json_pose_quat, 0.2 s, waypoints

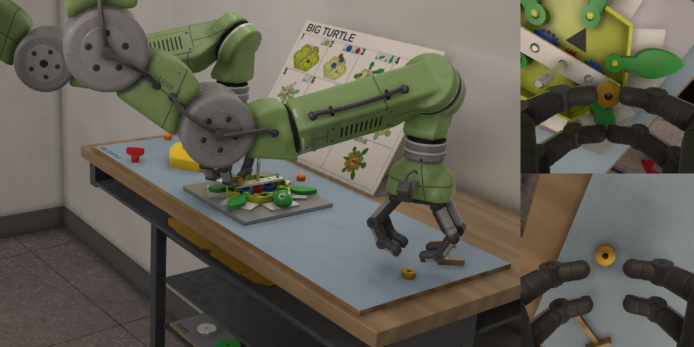R 500 -362 36, 0 0 -100, -49 87 0, 27, tips 18 -21 130, 18 21 131, -18 22 131, -18 -21 131. L 422 20 43, 0 0 -100, -86 -51 0, 15, tips 18 16 131, 18 -15 131, -18 -8 127, -18 7 127. Base. Camera -344 -1142 522, 55 77 -31, 82 -57 5
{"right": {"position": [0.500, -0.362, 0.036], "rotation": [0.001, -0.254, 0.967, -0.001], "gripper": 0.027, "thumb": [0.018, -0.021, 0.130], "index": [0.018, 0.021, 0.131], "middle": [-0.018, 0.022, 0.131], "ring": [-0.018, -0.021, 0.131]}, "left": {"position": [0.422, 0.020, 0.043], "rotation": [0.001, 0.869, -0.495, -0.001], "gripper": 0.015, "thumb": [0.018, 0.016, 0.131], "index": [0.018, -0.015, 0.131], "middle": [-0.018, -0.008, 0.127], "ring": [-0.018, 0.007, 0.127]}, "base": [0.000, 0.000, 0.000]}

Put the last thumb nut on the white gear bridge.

{"right": {"position": [0.499, -0.362, 0.036], "middle": [-0.018, 0.022, 0.130], "ring": [-0.018, -0.021, 0.130]}, "left": {"position": [0.422, 0.020, 0.042], "rotation": [0.001, 0.860, -0.511, -0.001], "gripper": 0.000, "thumb": [0.018, 0.011, 0.129], "index": [0.018, -0.007, 0.127], "middle": [-0.018, -0.008, 0.128], "ring": [-0.018, 0.007, 0.128]}}
